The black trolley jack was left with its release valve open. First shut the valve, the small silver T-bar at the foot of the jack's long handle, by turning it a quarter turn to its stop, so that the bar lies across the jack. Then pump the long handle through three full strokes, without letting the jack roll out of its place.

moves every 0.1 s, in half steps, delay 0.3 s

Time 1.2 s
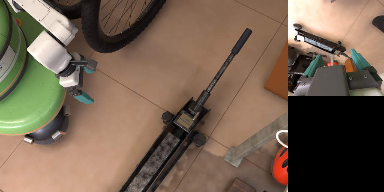C566 R441789384534594498500502600094e380746459

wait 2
R498502496498500501500
R498504492496498502500
R497506486494496501500e490496490
R497508477490496503500e483492486
R495510473488494502500e482490483
R495510466486492503500e481490481
R494512460482490505500e478490476
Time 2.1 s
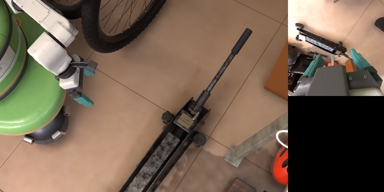C566 R440790381532594495498507600094e378745457

R496512454478486505500e475488470
R498514449476484506500e475486466
R503516446476480506500e476486460
R511520444474476507500e480486454
R516524446473472508500e482488450
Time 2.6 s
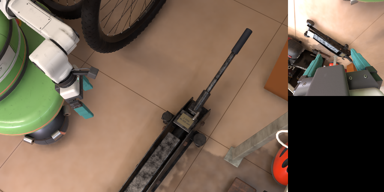C566 R439794370530594482486523596094e372742450

R523528446473466508500e484488445
R533530448471462509500e490490439
R541530449469458510500e494490435
R546530450467454511500e498490433
R551528452466450509500e503488430
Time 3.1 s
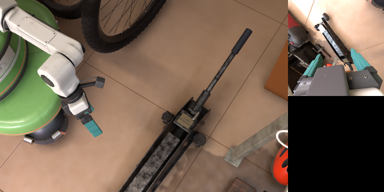C566 R445800356531590468458543580094e368739435

R560524456465446507500e509488427
R568522461464444508500e514488424
R574520469462440509500e519488422
R581518477462436509500e526488422
R585518484464434508500e533488423
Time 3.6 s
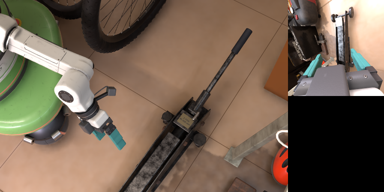C566 R460808343541581458426556536094e370736416

R589516493464432508500e539488425
R590514504464428506500e544488426
R589514513466428505500e550486428
R588514523466428505500e554486432
R584514534466426505500
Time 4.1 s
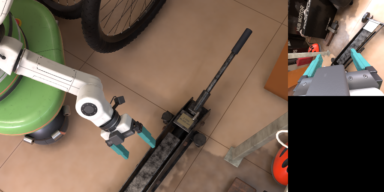C566 R483812340561571464421551467094e380732395

R579516541469426505500
R572516545472426504500
R563516550474428503500
R555516552475430504500
R546516552478432505500e572488461
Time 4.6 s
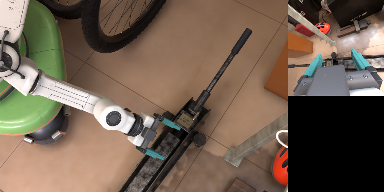C566 R505817350574566491462530413094e396729378

R538516550481436503500e571490471
R530516547483440502500e568490475
R525514546484442504500e567488477
R518514542485446506500e566490483
R515512537487450505500
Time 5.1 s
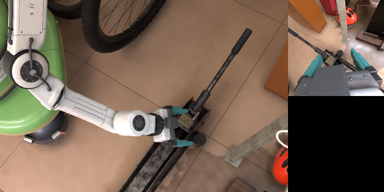C566 R516821363569569522521511403094e415726369

R511510533490454503500
R508508527491458505500
R505506522493464504500
R505504518493470504500e536498499
R501504515495474503500
